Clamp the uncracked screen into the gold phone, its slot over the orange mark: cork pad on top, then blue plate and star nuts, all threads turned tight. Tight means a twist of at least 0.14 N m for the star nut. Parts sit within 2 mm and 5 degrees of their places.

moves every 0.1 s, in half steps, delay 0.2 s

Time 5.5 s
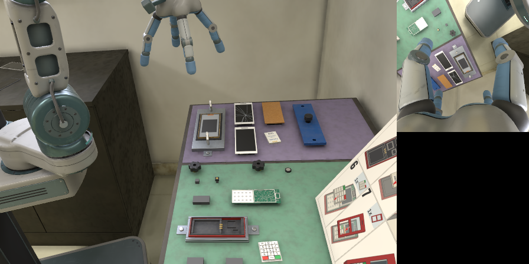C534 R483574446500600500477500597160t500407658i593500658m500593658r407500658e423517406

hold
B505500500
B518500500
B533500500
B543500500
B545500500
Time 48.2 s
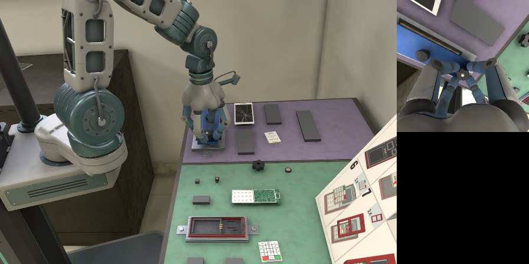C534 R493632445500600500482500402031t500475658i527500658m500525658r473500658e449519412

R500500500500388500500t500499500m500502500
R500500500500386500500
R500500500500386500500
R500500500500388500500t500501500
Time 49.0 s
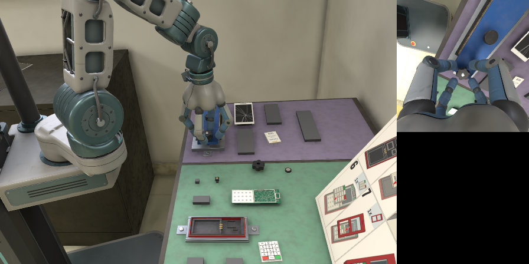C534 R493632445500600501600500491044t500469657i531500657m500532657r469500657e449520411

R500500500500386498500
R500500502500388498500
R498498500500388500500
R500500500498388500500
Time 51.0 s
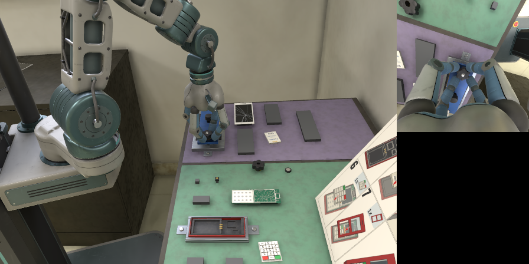C534 R493631445500600500418500558029t500477659i522500658m500525658r477500658e449520411

R498502500500598500500t500510494i486500492m500485492r513500493
R500502500500610500500t500514493i481500490m500480490r519500490
R500500500500612500500i483500491
R500500500500614500500m500482491r517500491
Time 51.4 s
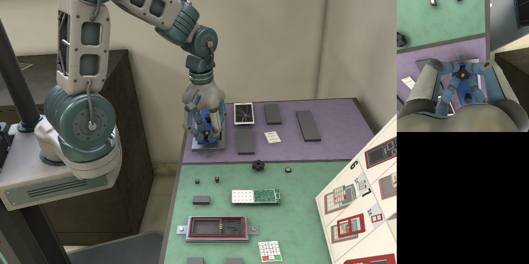C534 R493632445500600500469500595027t500478657i521500657m500524657r478500657e449520411

R500500500500614500500
R500500500500612500500
R500500500500612502500
R502498500500614502500
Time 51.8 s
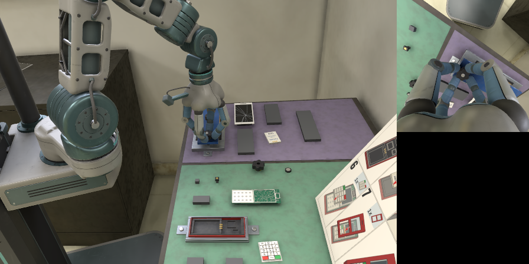C534 R493632445500600500549500587027t500478657i520500657m500524657r478500657e449520411

R502498500500614500500
R500500500500614498500
R502500500500612500500e497504495
R502498500500612500500
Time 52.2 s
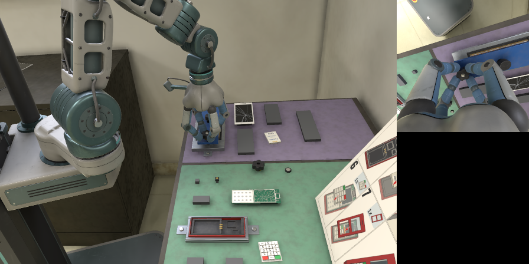C534 R493632445500600500598500522027t500478657i520500657m500524657r479500657e449519412

R500498498500614500500
R501500498500614500500
R500500498500612500500
R500498498500612500500
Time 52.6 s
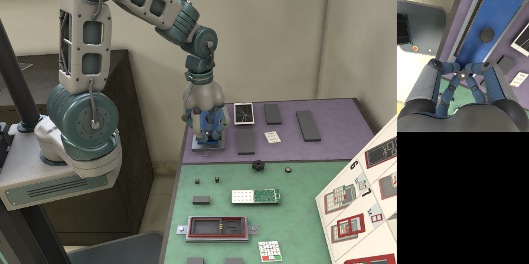C534 R493632445500600500582500443027t500478657i520500657m500524657r479500657e449520411

R500500498500614500500
R500500498500614500500
R500498498500612500500
R500500498500610500500
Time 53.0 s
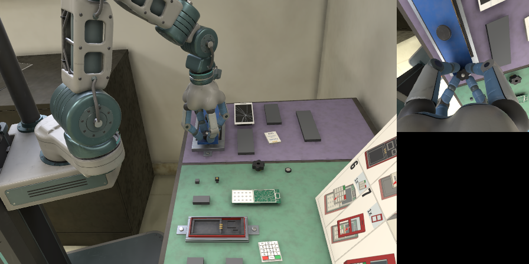C534 R493632445500600500513500401027t500478657i520500657m500524657r479500657e449519412

R500500498500602500500
R500498498500566500500
hold
hold
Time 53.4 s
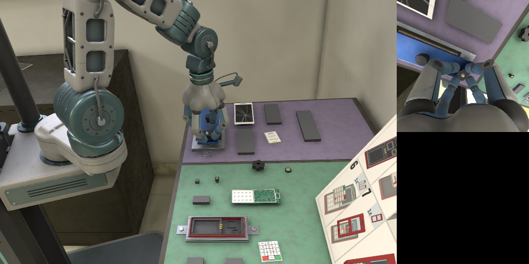C534 R493632445500600500448500415027t500478657i520500657m500524657r478500657e450519412

hold
Rt500506497i492500496m500491496r509500496
R498500499500496500500t500499500i501500500m500499500r499500500
R498500499500482500500t500498500i502500500m500502500r498500500
R498500499500462500500t500496500i504500500m500504500r496500500
R500500500500430500500t500493500i509500500m500508500r492500500
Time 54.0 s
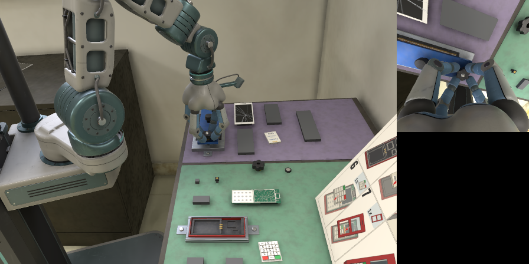C534 R493632445500600500448500414029t500476657i522500657m500524657r477500657e449519412

R500500500500402500500t500493500i509500500r493500500e496506493
R500498500500390500500t500496500i506500500m500504500
R500498498500388500500
R500500502500386500500
